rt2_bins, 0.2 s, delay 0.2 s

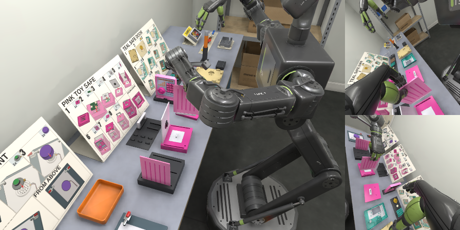R 302 -307 382, 0 1 -100, 92 39 1, 96, tips 15 -12 123, 21 106 124, 4 106 125, -13 107 122, -28 104 102. L 404 -7 240, -2 -3 -100, 18 98 -3, 0, tips 15 -38 123, 23 -53 125, 6 -53 125, -11 -42 56, -22 -42 51. Base. Camera 397 938 880, 5 -77 -64, -100 -7 -1

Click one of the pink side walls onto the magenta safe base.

0 128 128 128 128 128 128 0 128 128 128 128 128 128 128 128 128 128 128 128 128 128 128 128 129 110 128 128 128 254 128 128 128 128 128 128 128 128 128 128 128 128 128 128 128 128 128 128
